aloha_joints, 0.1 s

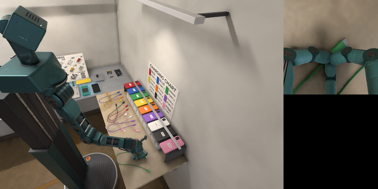R joints 15 7 92 32 -88 65, 502 -69 2, 40 -21 -89, 1 -97 23, 0, tips 0 -10 136, 6 3 134, -8 4 135. Torso joints 768. Base. Camera 445 -524 1016, 5 74 -67, 100 -4 3
[0.265, 0.125, 1.602, 0.556, -1.530, 1.139, 0.00, 0.000, -0.010, 0.136, 0.006, 0.003, 0.134, -0.008, 0.004, 0.135, 0.768, 0.000, 0.000, 0.000]

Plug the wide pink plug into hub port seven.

[0.266, 0.124, 1.607, 0.559, -1.534, 1.139, 0.00, 0.000, 0.004, 0.126, -0.009, -0.005, 0.121, 0.009, -0.005, 0.121, 0.767, 0.000, 0.000, 0.000]
